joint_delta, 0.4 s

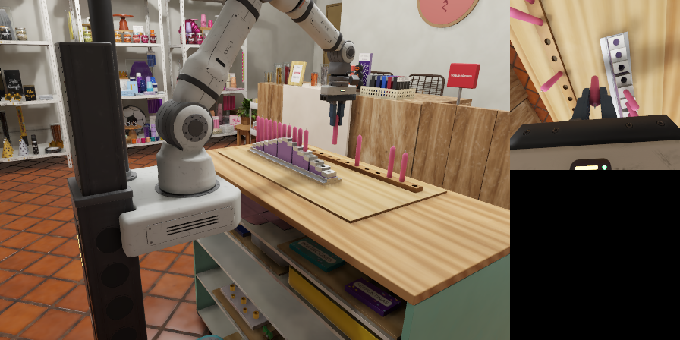R joints -5 28 94 0 58 -76, 613 48 193, 0 0 -100, -99 15 0, 15. Torso joints 536. Base. Camera -245 -820 409, 50 81 -31, 85 -52 1

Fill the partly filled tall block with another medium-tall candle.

R453436636501431596494 B500500500
